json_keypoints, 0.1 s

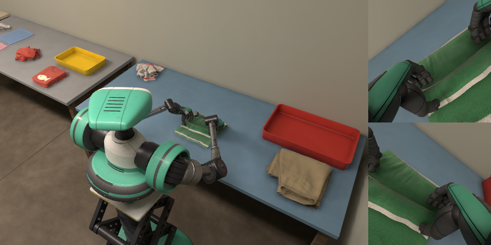R 635 -73 40, 1 12 -99, 100 7 2, 45, tips 15 17 124, 21 76 125, 3 77 125, -13 78 121, -28 80 109. L 623 94 39, 2 -12 -99, -100 8 -3, 40, tips 15 -20 124, 21 -74 125, 4 -74 125, -13 -75 122, -28 -77 109. Base. Camera -497 -650 1296, 60 41 -68, 55 -84 -3
{"right": {"points": [633.7, -87.4, 158.7, 602.8, -75.6, 39.0, 667.1, -70.8, 40.2], "thumb": [14.9, 17.1, 124.3], "index": [20.8, 76.4, 125.4], "middle": [3.4, 76.7, 125.1], "ring": [-12.5, 77.7, 121.3], "little": [-27.7, 79.6, 109.4]}, "left": {"points": [620.8, 108.8, 158.0, 593.1, 96.4, 38.1, 652.4, 91.6, 39.7], "thumb": [15.3, -19.7, 124.0], "index": [20.8, -74.2, 125.2], "middle": [4.4, -74.2, 125.2], "ring": [-12.7, -75.2, 121.7], "little": [-27.8, -76.8, 109.2]}, "base": [0.0, 0.0, 0.000]}

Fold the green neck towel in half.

{"right": {"points": [633.5, -87.5, 143.3, 602.8, -75.6, 23.4, 667.6, -70.8, 24.9], "thumb": [15.1, 16.4, 124.2], "index": [20.8, 76.3, 125.1], "middle": [4.4, 76.7, 125.1], "ring": [-12.5, 78.1, 121.2], "little": [-27.7, 79.4, 109.5]}, "left": {"points": [620.7, 108.8, 143.6, 593.1, 96.4, 23.6, 652.9, 91.6, 25.4], "thumb": [15.4, -19.2, 124.0], "index": [20.8, -74.4, 125.1], "middle": [4.4, -74.2, 125.3], "ring": [-12.7, -75.0, 121.7], "little": [-27.8, -76.4, 109.3]}, "base": [0.0, -0.1, 0.000]}
